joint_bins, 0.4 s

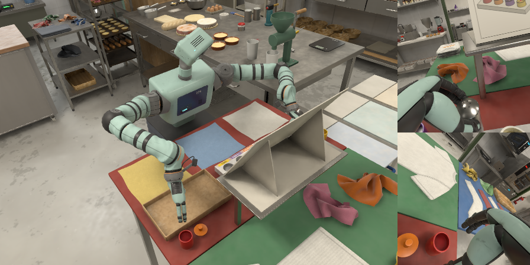R joints 121 80 -107 82 -119 73 -139, 652 -411 989, 0 0 -100, 87 -50 0, 66, tips 13 1 105, 18 79 105, 4 79 105. L joints 74 76 -49 109 81 -67 104, 619 213 956, 17 -51 -84, -95 -31 -1, 30, tips 13 -17 104, 17 -59 105, 3 -60 105. Torso joints 153. Base. Camera 1230 -691 1828, -66 43 -62, 59 80 -7

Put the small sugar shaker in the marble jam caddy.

128 128 128 127 128 128 128 208 128 128 128 128 128 128 128 128 128 139 126 131 148 146 120 125 48 128 128 128 128 128 128 128 128 128 128 128 128 128
